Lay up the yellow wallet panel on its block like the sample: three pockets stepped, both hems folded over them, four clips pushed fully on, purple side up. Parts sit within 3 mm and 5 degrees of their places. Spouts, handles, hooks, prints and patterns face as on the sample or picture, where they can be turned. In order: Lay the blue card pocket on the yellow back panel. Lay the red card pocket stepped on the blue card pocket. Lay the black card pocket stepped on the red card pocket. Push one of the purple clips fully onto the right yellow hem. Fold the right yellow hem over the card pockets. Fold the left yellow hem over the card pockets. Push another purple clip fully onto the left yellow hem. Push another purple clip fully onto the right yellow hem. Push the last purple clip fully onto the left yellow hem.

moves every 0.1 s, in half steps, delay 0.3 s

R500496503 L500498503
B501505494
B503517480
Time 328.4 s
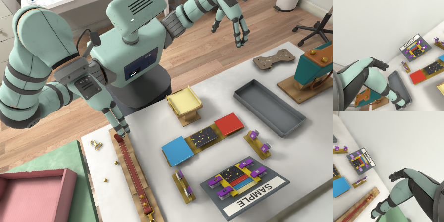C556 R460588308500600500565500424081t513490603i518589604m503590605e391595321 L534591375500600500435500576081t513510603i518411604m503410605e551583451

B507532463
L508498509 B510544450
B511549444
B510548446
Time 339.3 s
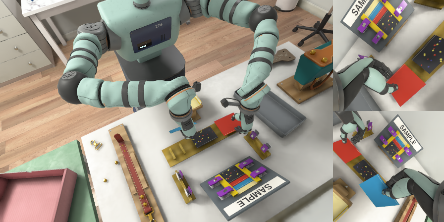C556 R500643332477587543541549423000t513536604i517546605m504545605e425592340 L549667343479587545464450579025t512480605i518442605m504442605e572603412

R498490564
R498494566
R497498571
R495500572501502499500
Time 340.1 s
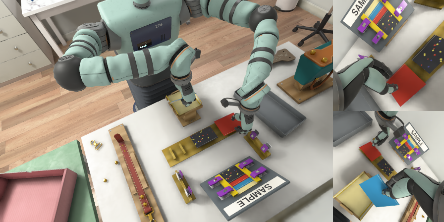C556 R500639359478587544540549422000t513536604i517546605m504545605e427584342 L549667343479587545464450579025t512480605i518442605m504442605e572603412

R497498528t501512495m500493496
R499498518
R499498510
hold
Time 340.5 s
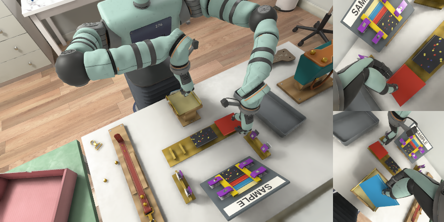C556 R500640370478587544539549422000t513536604i517546605m504545605e430581344 L549667343479587545464450579025t512480605i518442605m504442605e572603412

hold
hold
hold
R497500503500496500500 L499506499
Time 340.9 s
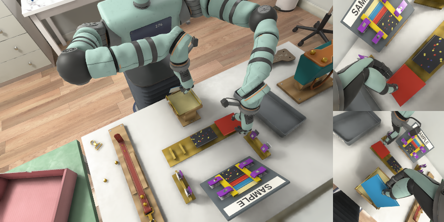C556 R500640372478587544539549423000t513536604i517545605m503544605e431580344 L549667343479587545464450579025t512480605i518442605m504442605e572603412

R499506504500488500500 L499518496
R500512503501482501500 L499528496
R500518503500480503500 L500532494
R499524504499484501500 L500528497
R499526504500492500500 L497522503
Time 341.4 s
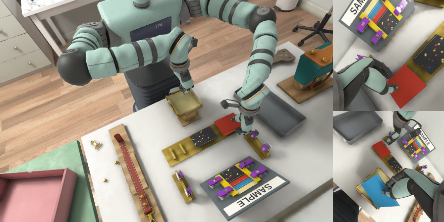C556 R500641372476587543543550424000t513536604i517545605m503544605e431581344 L549669342479587545464450579025t512480605i518442605m504442605e572605411

R500526500499498499500t500512496 L494512508
R503526494497500497500 L493502513
R504526487493500496500 L493498516
R506526486489500494500 L493498513
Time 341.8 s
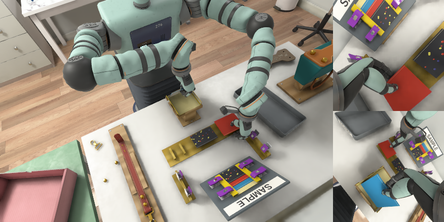C556 R500647373470586540550550430000t513536604i517545605m503544605e433587342 L549677341479587546464450579025t512480605i518442605m504442605e571609410

R506526489484500493500
R504526493483500491500 L499496504
R501524496482500490500e506522497
R500524497482500490500
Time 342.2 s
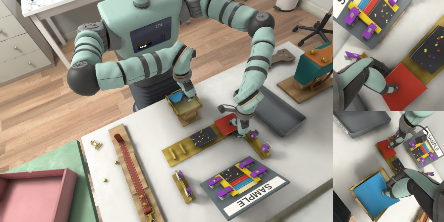C556 R501653370472589536552545427000t513535605i517545605m503544604e433590342 L548677343479587545464450579025t512480605i518442605m504442605e572609411

R499518499484500493500
R500510500489500494500
R499508501
hold
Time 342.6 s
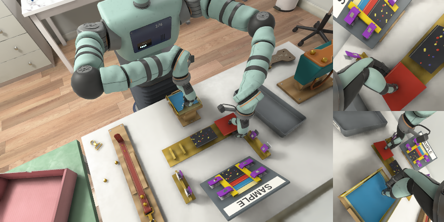C556 R502660368479595522554530422000t513535605i517545605m503544604e435593341 L548677344479587545464450579025t512480605i518442605m504442605e572609412

R497504503500500500500
hold
R497504503497500500500t500510497i500494498m501495498 Lt500496500i500501501m500503500
R494508506486500494500t500503499i500498499m500498499 L499494501t500494500i500504501m500505500
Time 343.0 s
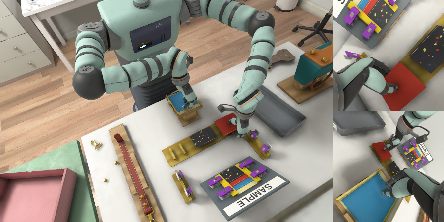C556 R503660367481596519555526421000t512535605i517545605m503544605e435594341 L548677344479587545464450579025t512480605i518442605m504442605e572609411

R493510507475498489500t500499500i500501500m500501500 Lt500494500i500504500m500505500
R493510507472498486500t500498500 L499494501t500494500i500507500m500505500
R494510506472500486500t500498500i500500499m500501499 L499492501t500495500i500507500m500505500
R496508501483500491500t500498500i500499499m500502499 Lt500495500i500506500m500505500
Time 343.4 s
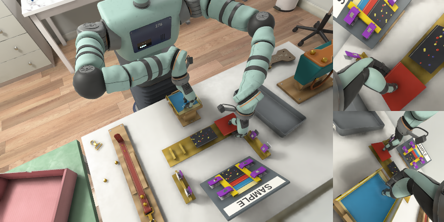C556 R503661367483598514556521420000t512535605i517547605m503545605e436593342 L548677344479587545464450579021t512477605i518443606m504444605e572609411

R499506499494500497500t500493500i500502499m500505499 L500494500t500495500i500507500m500506500
R500506494t501486499i500509499m500512499 L500494500t500494500i500507500m500506500
R500506494t501484499i500511499m500514500 L497494500t500494500i500507500m500506500
R500504497t501485499i500511499m501509500 L497492500t500497499i500504499m500501500
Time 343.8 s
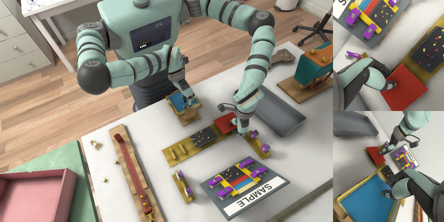C556 R503661367492600496557501418005t512532605i517551606m503548605e439591343 L548676344479587545464450579007t512470605i518451606m504451606e572608411

R499500499t501487500i500504501m501502501 L497492503t501491496i499506497m500501498
R499494501i500501501m500498501 L499490504t502486494i499507497m500502498
R497488500 L499484504t502485494i499507497m500504498
R494478491501500501500t500503501i500498500 L496474504m500504498
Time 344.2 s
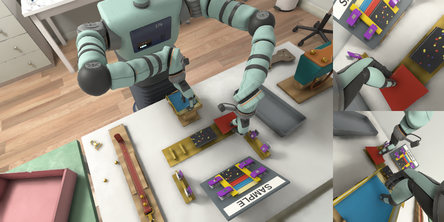C556 R503662366492600496557501418026t512523603i517561604m503560605e439592343 L548675344479587545464450579001t512469606i518456606m504456606e572608411

R489472483504502501500t500506501i500497500m500499500 L494464506i500508497m500505498
R480472466507504501500t500507501i500496500 L489454508
R473476450510504504500 L482444510
R465484436514504506500 L474440511
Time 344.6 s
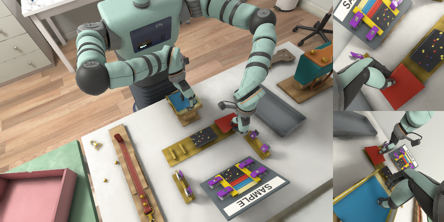C556 R503660365492600496557501418034t513513604i517562605m503559606e437590343 L548672344479587545464450579000t512465604i517456605m503455605e573606412

R461490426516506504500 L465438513e492458500
R459494425514506506500 L456438515500498500500
R462494428514506506500 L449438517
R464492429514506506500 L446442520
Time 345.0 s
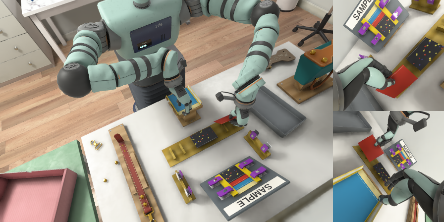C556 R498655355489599504555510417026t513520605i517558605m503558606e424590340 L544661346479587545464450579000t512466604i518457605m503456605e573599413

R462488431514506506500 L443450522
R462486428514506506500 L446462525501498501500
R461486426516506504500 L450474529
R462486428516506504500 L452482531
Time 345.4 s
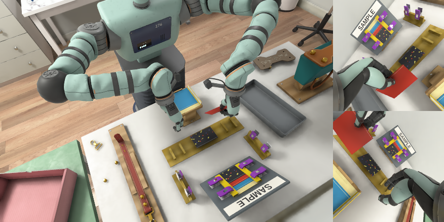C556 R489654339486598517550522416025t513520605i517558605m503558606e410592339 L534649349479587544463451579000t512466604i518457605m503456605e571589414

R465486433513506504500 L452488534
R472486446510506504500 L452494539
R478488457507504504500 L450496541500498500500
R485490470506502503500 L450500544
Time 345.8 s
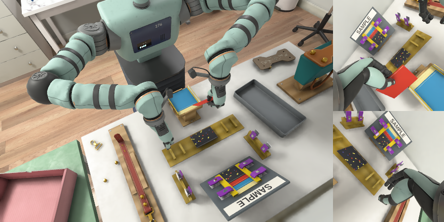C556 R480652322483594529545534418025t513520605i517558605m503558606e403593339 L522643355478587544462451578000t512466604i518457605m503456605e568583414

R490492482503502503500 L449500545
R496496493 L452500542
R499496501500500500500 L459500535
R500496503 L466500528501498501500
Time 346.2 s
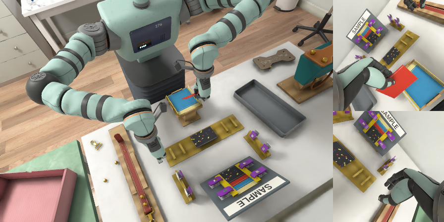C556 R475650312482591537542541419025t513520605i517558605m503558606e402594339 L511643364478587544461451578000t512466604i518457605m503456605e566579414

L473498524
L482498518
L487498513
hold
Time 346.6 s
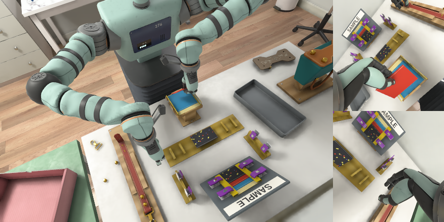C556 R474649311481591538541542419025t513520605i517558605m503558606e402594339 L501643372478587544461450577000t512466604i518457605m503456605e562576412

hold
hold
Li498508496
hold
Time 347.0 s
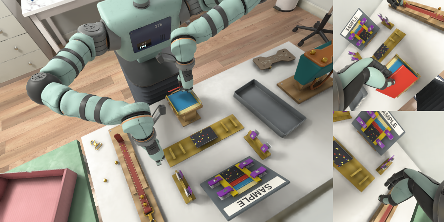C556 R474649311481591537541542419025t513520605i517558605m503558606e402594339 L499643374477587544461450577000t512466604i518457605m503456605e561575412

R500498503 L501498504
hold
L501498501
hold
hold
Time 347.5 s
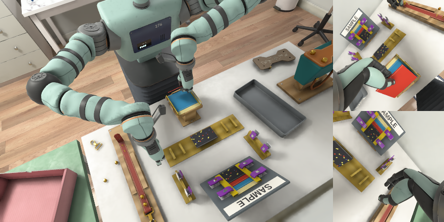C556 R474649311481591537541542419025t513520605i517558605m503558606e402594339 L499643374477587545461450577000t512466604i517457605m503456605e561575412

L499500504
L499506504
L497512506
L497518506499500501500
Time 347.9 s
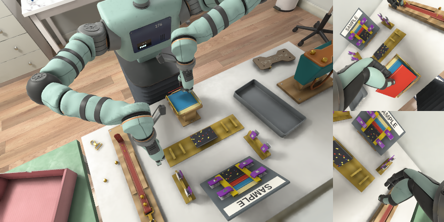C556 R474649311481591537541542419025t513520605i517558605m503558606e402594339 L499643374477587545461450577000t512466604i517457605m503456605e562575412

L499522504
L499526504
L501526501497500500500
L504524496494500497500
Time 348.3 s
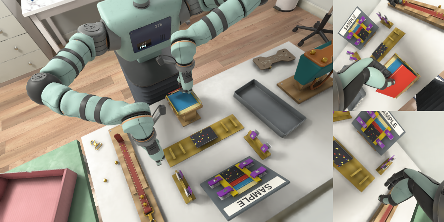C556 R474649311481591537541542419025t513520605i517558605m503558606e402594339 L498647374477587544461450577000t512466604i517457605m503456605e562577411

L506524492489500494500
L506526492483500491500
L504526496479500490500
R501496504 L503524500476500487500
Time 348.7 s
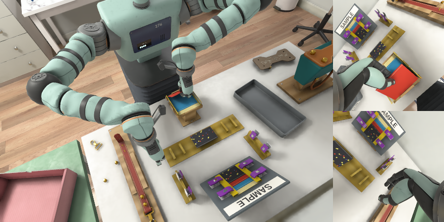C556 R474649311481591537541542419025t513520605i517558605m503558606e402594339 L499653374478588543461452578000t512466604i517457605m503456605e562580409

L501518501480500489500
R500496503 L500512500486500494500
L500506500492500497500
L500500503t501488495i500508497m501504498
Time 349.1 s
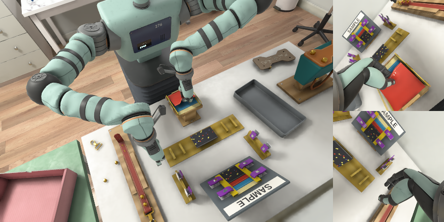C556 R475650311481591537541542419025t513520605i517558605m503558606e402594339 L500659371485594529458467584000t512466604i517457605m503456605e560581408

hold
hold
L500500506487500493500t501491497i500506498m500503498
L499500507475500486500t500497499i500502499m500501499
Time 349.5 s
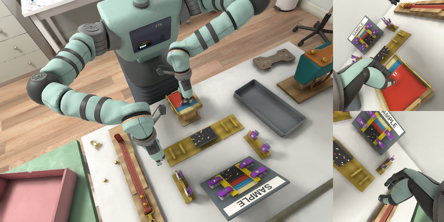C556 R475649311481591537541542419025t513520605i517558605m503558606e402594339 L500661371488597522457474587000t512465604i517456605m503456605e559581407

L499500507470500484500t500501500i500499500m500499500
L500502506472500486500t500501500i500499500m500499500
L501502501482500490500t500502500i500498500m500498500
L501500499t500502500i499498500m500498500
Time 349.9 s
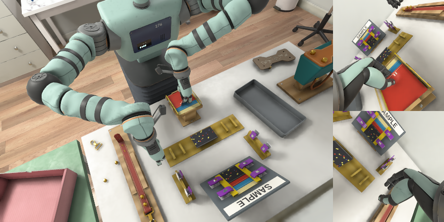C556 R475649311481591537541542419025t513520605i517558605m503558606e402594339 L500661371493599514456485588000t512466604i517456605m503455605e556580406

L503500497t500506500i499495499m500494500
L504498496t501513500i500488499m500489500
L503498497499500501500t501514500i501487499
L501498499t501514500
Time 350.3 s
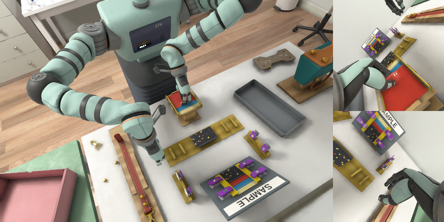C556 R474649311481591537541542419025t513520605i517558605m503558606e403594339 L500661371500600500455500590003t512469604i517452606m503453605e552578404

L501492501t501510500i501497500m500497500
L501486501i500502501
L504478496503500500500t500498500
L509472486504500501500t500495500
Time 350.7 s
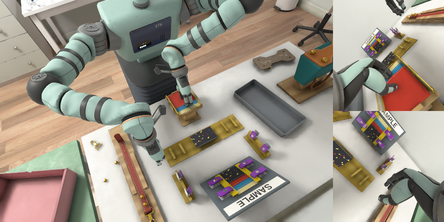C556 R475650311481591537541542419025t513520605i517558605m503558606e402594339 L501661370499600500455500590026t513481604i517440605m503443605e553578404

L516474470508500506500t500494501i500501500
L526478455514500509500
L533486445517500509500e532530507
L534494438520500509500
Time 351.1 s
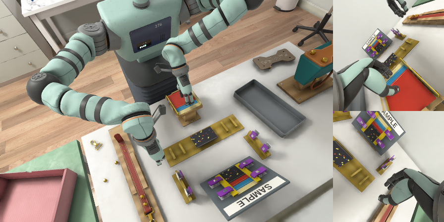C556 R474649311481591537541542419025t513520605i517558605m503558606e402594339 L502657367498600502456497590028t513483604i517442606m503442605e556576407

L533502436521500510500
L531510438518500510500
L531520441518500510500
L533528442518500510500
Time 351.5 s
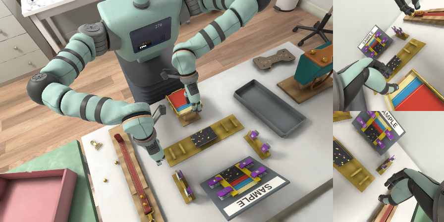C556 R475650311481591537541542419025t513520605i517558605m503558606e402595339 L508655356492599515456483588025t513480605i517442606m503442605e560581408

L531532446518500510500
L528534449518500510500
L523532458516500507500
L517528469511500506500
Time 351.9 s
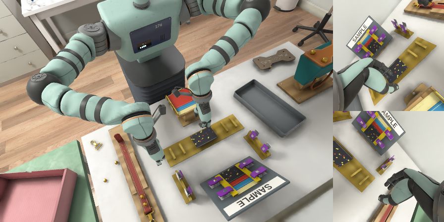C556 R475649311481591537541542419025t513520605i517558605m503558606e402594339 L515660341483593532458464583025t513480605i517442606m503442605e559593402

L511520480508500503500
L507512487504500501500
hold
L501498501500500500500
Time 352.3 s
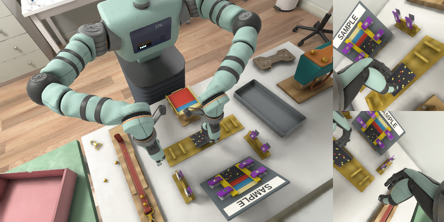C556 R475650311481591537541542419025t513520605i517558605m503558606e402594339 L520666333478588543460452578025t513480605i517442606m503442605e554601398

hold
hold
L500506500
L503516497
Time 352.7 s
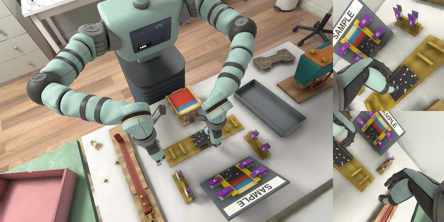C556 R475649311481591537541542419025t513520605i517558605m503558606e402594339 L521668331478586545461450577025t513480605i517442606m503442605e552603397

L503524497
L504530499497500500500
L503528500
L500520503
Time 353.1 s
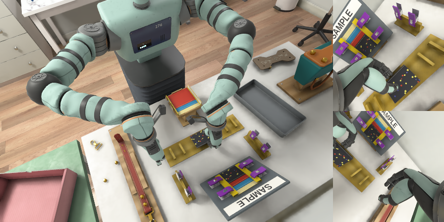C556 R474649311481591537541542419025t513520605i517558605m503558606e402594339 L521670330478586545461450577025t513480605i517442606m503442605e551605396

L496510510
L494502517
L496498516
L497496511
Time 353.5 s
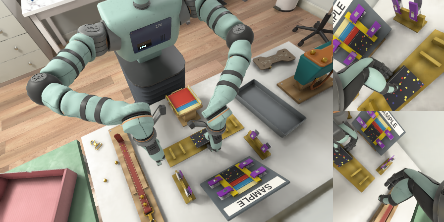C556 R475649311481591537541542419025t513520605i517558605m503558606e402594339 L521677329478587544461450578025t513480605i517442606m503442605e551609396

L497496508
hold
hold
Rt500497500i500503500m500503500 Lt499496500i500504500m500502501
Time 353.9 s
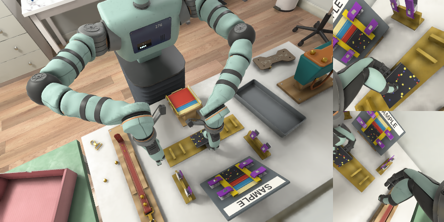C556 R475649311481591537541542419025t513520605i517558605m503558606e402594339 L520677332478587544461451578025t513480605i517442606m503442605e553608397

Rt500492500i500509500m500509500 L500494503t499494500i500506500m500505501
Rt500490500i500511500m500511500 Lm500505500
L501492504t500494500i500506500m500506500
Lt500494500i500506500m500506500
L500494503t500494500i500506500m500506500
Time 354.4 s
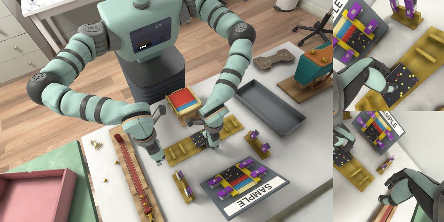C556 R475649311481591537541542419030t513518605i517561605m503561606e402594339 L520677332478587544461451578020t513477605i517445606m503443606e553608397

R501498501497506500500 L500494503t500494499i500507499m500506499
R504500499494514500500 L500492503t500493499i500507499m500506499
R508500497492524500500 Lm500506500
R511502497489534500500 L501494504t500497499i500502499m500500499
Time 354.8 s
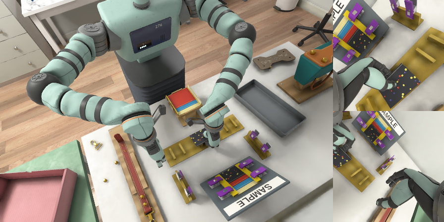C556 R475649311481591537541542419046t513510605i517569605m503569606e402594339 L520676332478587544461451578007t513471605i517451606m503450606e553608397

R514506494487542499500 L500488506t501492497i500504498m500501499
R516506493484548499500 L500482506t502487495i500507497m500502498
R517506494483552500500 L497472508t502487495i499508497m500503498
R517506494483552500500 L496460513m500504498
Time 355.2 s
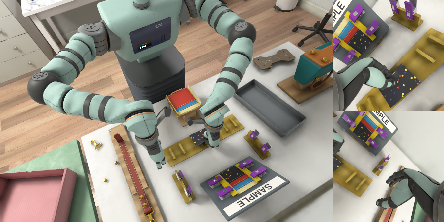C556 R476650310488593535526537411047t513510605i517569605m503569606e404593339 L520676332478587544461451578000t513468605i518456605m503456606e553607397

R516506493482550499500 L491446520i499508496
R516506493482548499500 L487436527
R516504496484546499500 L483428534
R514504497487544499500 L481426541
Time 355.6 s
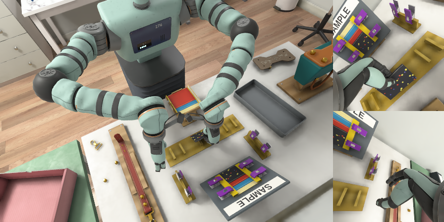C556 R480653307500597526490526404047t513510605i517569605m503569606e411591339 L519670333478587544461451578000t513466604i517456605m503455604e554603398

R516504496486542500500 L479436547
R516506496484542499500 L477450548503500500500
R516506496484544499500 L476462549
R516506493484546499500 L474472551
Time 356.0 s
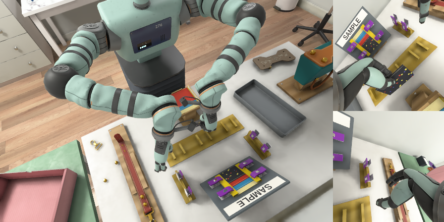C556 R484655305508599513457515411047t513510605i517569605m503569606e420589340 L516656340478587543461451578000t513466604i518457605m503455604e558593402

R516506496486544500500e568500517 L473482555
R516508499489540500500e582470537 L471488559
R513504499489534500500e586462547 L470492564
R510498496489528500500e576476546 L467498566
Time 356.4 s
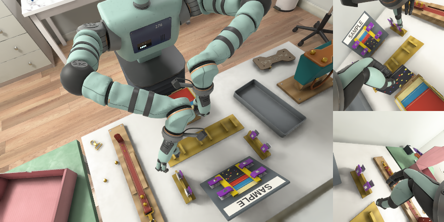C556 R488657303511599497427505432047t513510605i517569605m503569606e435587343 L510647352478587544461451578000t513466604i518457605m503455604e561583407

R506496497493520499500e556492531 L467498561
R503498500496512499500 L471500554
R500498500497506500500e516508507 L476502544
Re513506504 L480498534
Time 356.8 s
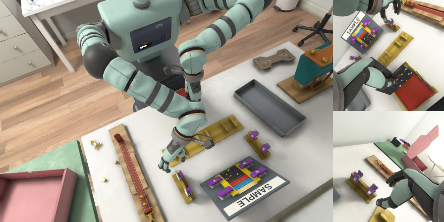C556 R490659301509599487413501450047t513510605i517569605m503569606e448581350 L504646364478587544461451578000t513466604i518457605m503455604e562579410

L486498525e497490503
L493500518
L496496510
hold
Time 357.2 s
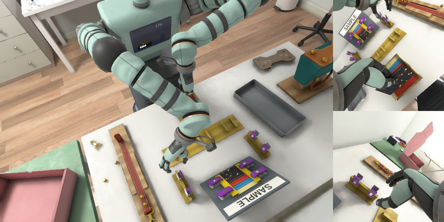C556 R491658301508598484410501456047t513510605i517569605m503569606e452580353 L499647374478587544461451578000t513466604i518457605m503455604e561576411

hold
hold
hold
hold
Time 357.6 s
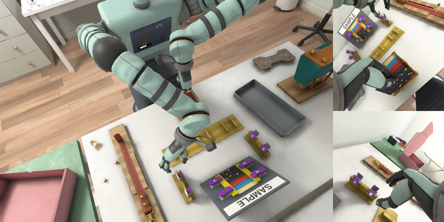C556 R491659301508598485410501456047t513510605i517569605m503569606e452580353 L498647376478587544461450577000t513466604i518457605m503455604e561575411

hold
R496498501 L497498500
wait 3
R500496503 L499500504500498500500
L499504504
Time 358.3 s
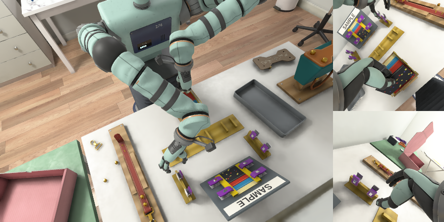C556 R491659301508598485410501456047t513510605i517569605m503569606e452580353 L498647376478587545461450577000t513466604i518457605m503455604e560575411

L499508504501496499500
L497514506501494499500
L497520506
L497522506499498499500
L499522504
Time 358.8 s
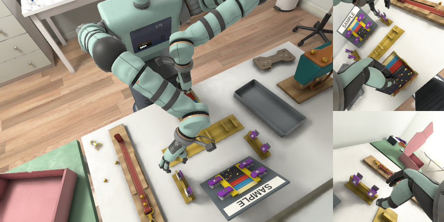C556 R491659301508598485410500456047t513510605i517569605m503569606e452580353 L498648377477587545459450576000t513466604i518457605m503455604e560576410

L499520501497498497500
L500518497490498496500
L503518494484500493500t501488495i499508497m501504498
L501518499477500489500
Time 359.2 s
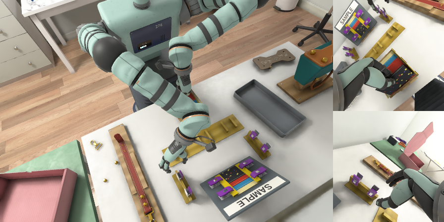C556 R491659301508598485410501456047t513510605i517569605m503569606e452580353 L497654377477587544457451576000t513466604i518457605m503455604e559578408

L500516503475500486500
L497510506479500490500
L496504504484500493500
L499502504
